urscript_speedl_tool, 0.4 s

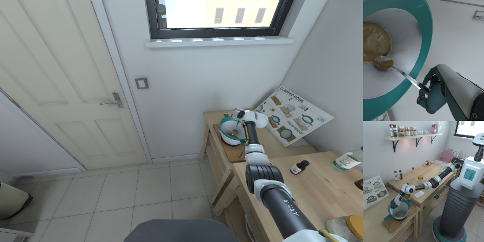R 406 532 654, 53 45 72, -84 19 51, 4, tips 18 32 107, 18 59 108, 7 44 65, -10 42 57, -22 41 52. Base. Head 0 41. Camera 719, 0 66 75, 100 0 0

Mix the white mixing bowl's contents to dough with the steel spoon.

speedl(in_tool([0.056, 0.009, -0.106, 0.00, 0.08, -0.03]), a=5)
rq_move(255)
set_thumb([0.000, 0.000, 0.000])
set_index([0.000, 0.000, 0.000])
set_middle([0.000, 0.000, 0.000])
set_ring([0.000, 0.000, 0.000])
set_little([0.000, 0.000, 0.000])
set_base([0.000, 0.000, 0.000])
set_head([0.00, 0.00])
